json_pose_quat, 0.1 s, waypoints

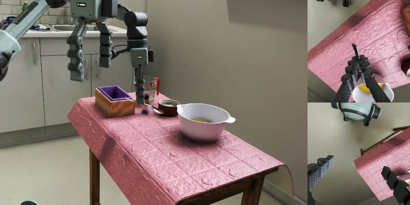R 473 85 288, 0 0 -100, 0 100 0, 116. L 489 400 137, 12 -6 -99, -39 91 -10, 6. Camera 736 -458 444, -21 92 -34, 97 25 7
{"right": {"position": [0.473, 0.085, 0.288], "rotation": [0.000, 0.000, -1.000, -0.001], "gripper": 0.116}, "left": {"position": [0.489, 0.400, 0.137], "rotation": [0.054, -0.202, 0.977, -0.041], "gripper": 0.006}}

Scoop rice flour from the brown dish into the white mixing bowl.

{"right": {"position": [0.474, 0.085, 0.288]}, "left": {"position": [0.491, 0.441, 0.143], "rotation": [0.018, -0.314, 0.948, -0.052], "gripper": 0.000}}
